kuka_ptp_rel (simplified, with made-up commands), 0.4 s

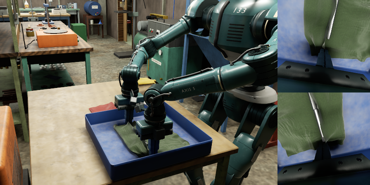R joints 58 18 -76 74 58 -84 -33, 506 -77 18, 4 -1 -100, 100 -6 4, 2. L joints 78 26 -106 74 84 -67 -45, 521 153 19, 0 1 -100, -100 8 0, 2. Torso joints 439. Base. Camera 891 757 518, -43 -83 -37, -89 45 2

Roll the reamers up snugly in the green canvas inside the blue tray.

R: PTP_REL {A1 0.42, A2 -0.15, A3 0.50, A4 -0.50, A5 1.11, A6 -0.84, A7 -0.62}
R: GRIP(2.9)
L: PTP_REL {A1 0.33, A2 0.24, A3 0.18, A4 0.32, A5 0.13, A6 -0.36, A7 -0.03}
L: GRIP(2.9)
